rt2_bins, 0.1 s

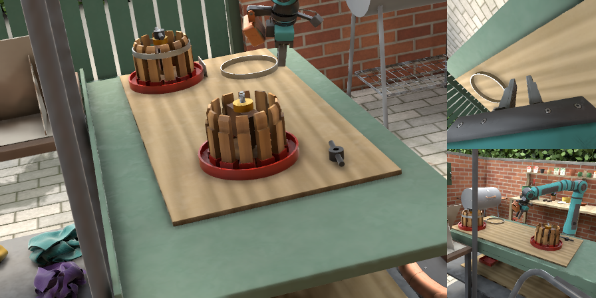R 557 -213 101, 13 -31 -94, -1 95 -31, 22. Base. Camera 521 1639 711, 11 -90 -42, -99 -6 -12

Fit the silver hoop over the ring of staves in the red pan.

0 140 111 122 139 133 136 205 128 128 128
